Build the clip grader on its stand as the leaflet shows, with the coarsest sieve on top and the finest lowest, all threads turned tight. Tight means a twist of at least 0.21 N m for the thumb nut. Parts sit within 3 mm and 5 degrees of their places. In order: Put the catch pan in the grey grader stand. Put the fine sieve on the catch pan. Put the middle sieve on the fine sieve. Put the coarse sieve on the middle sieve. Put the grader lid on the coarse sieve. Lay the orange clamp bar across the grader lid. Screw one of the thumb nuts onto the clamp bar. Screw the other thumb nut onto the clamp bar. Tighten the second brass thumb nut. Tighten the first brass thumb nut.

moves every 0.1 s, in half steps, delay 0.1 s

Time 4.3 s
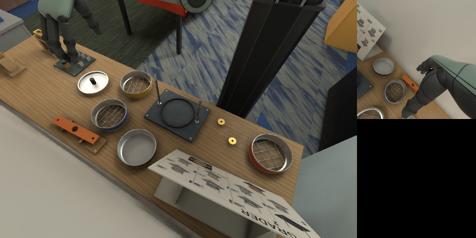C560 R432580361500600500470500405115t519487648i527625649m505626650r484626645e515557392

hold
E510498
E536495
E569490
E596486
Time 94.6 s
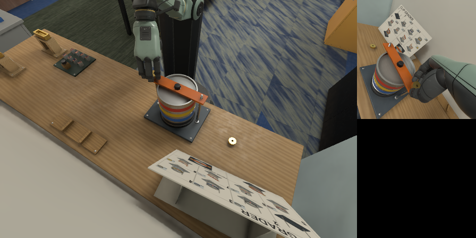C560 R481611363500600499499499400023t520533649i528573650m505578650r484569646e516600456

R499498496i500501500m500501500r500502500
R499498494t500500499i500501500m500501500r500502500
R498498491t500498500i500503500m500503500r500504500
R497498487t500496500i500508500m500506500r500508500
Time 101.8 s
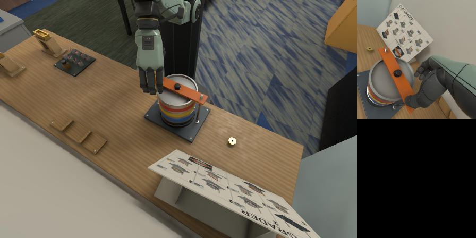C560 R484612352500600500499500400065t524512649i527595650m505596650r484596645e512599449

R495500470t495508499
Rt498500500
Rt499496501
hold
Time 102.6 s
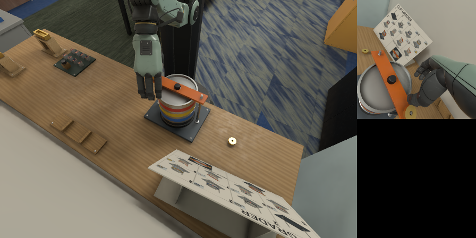C560 R483611347500600500499500400059t519518648i527595650m505596650r484596646e510599444

R528468494500498500500
R556476488500494500500
R584488482500492500500t500500501
R599498480500490500500
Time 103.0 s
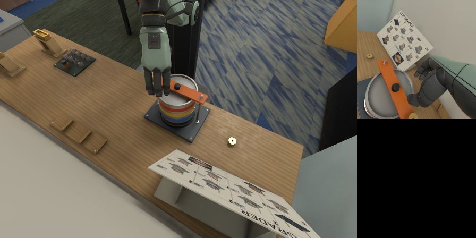C560 R495605345500600500503500400058t519518648i527595650m505595650r484596646e511598441

R603504481500490500500
R605508481500490498500
R607512480500488498500
R604522477500486498500
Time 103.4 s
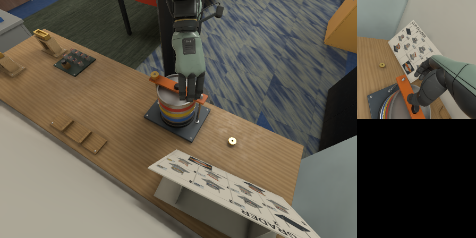C560 R519607340499600500511501401058t519518649i527595650m505595650r484596646e515598440

R600532476499486498500
R593544472499484498500
R583558468499482498500
R573570461499484498500
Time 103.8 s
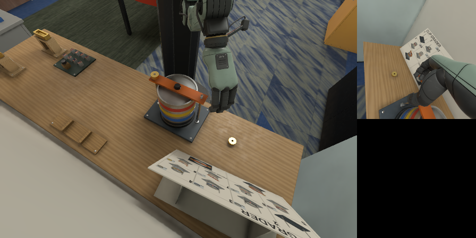C560 R538614335499600501522501402058t519518649i527595650m505595650r484596646e518598438

R559578456499484498500
R552582452499484498500
R549582450499484498500
R542582452498486500500
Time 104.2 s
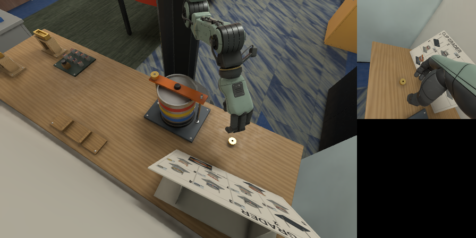C560 R553634324499600501535502406058t519518649i527595650m505595650r484596646e521597432

R535580457496488499500
R524566469497492497500
R512546484497496497500
R501526494
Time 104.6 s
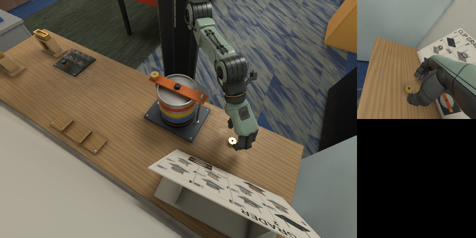C560 R559648317500600501541501409058t519518649i527595650m505595650r484596646e523595427

R498510500498500500500
hold
R498500500
hold
hold
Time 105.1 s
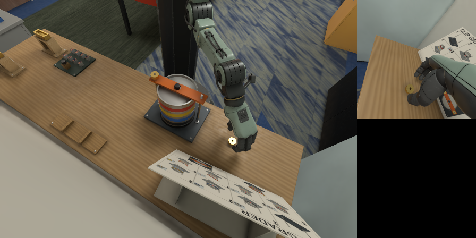C560 R559650317500600500542500409058t519518649i527595650m505595650r484596646e523595426

R500510500t500502500i500498500m500498500r500498500
R500522500t500505500i500495500m500495500r500495500
R500534500i500495500m500495500r500495500
R500540500t500505500i500495500m500495500r500495500
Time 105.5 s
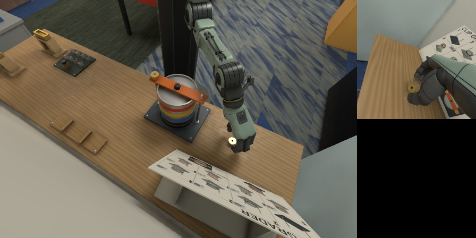C560 R559655317500600500542500409050t519522649i527590650m505591650r484591646e523595426

R500536500t500505500i500495500m500495500r500495500
R500526500t500505500i500494500m500495500r500495500
Rt500505500i500494500m500495500r500495500
Rt500505500i500494500m500495500r500495500
